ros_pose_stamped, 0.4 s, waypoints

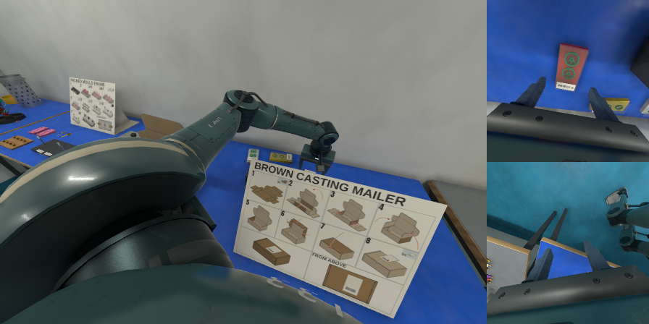R 315 -366 143, 19 10 -98, -90 41 -13, 60. L 624 279 77, 24 10 -97, -40 92 0, 82. Base. Head 51 40. Camera 82 66 545, 48 60 -64, 78 -63 0
right_pose: {position: {x: 0.3151, y: -0.3664, z: 0.1426}, orientation: {x: -0.543, y: 0.833, z: -0.010, w: 0.106}}
right_gripper: {position: 0.0599}
left_pose: {position: {x: 0.6236, y: 0.2792, z: 0.0770}, orientation: {x: -0.200, y: 0.971, z: 0.027, w: 0.129}}
left_gripper: {position: 0.0817}
base: {forward: 0.0000, left: 0.0000, turn_left: 0.000}
head: {pan: 0.895, tilt: 0.701}

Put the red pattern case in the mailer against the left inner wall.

left_pose: {position: {x: 0.6237, y: 0.2781, z: 0.0229}, orientation: {x: -0.220, y: 0.967, z: 0.029, w: 0.127}}
base: {forward: 0.0000, left: -0.0001, turn_left: 0.000}
head: {pan: 0.901, tilt: 0.701}
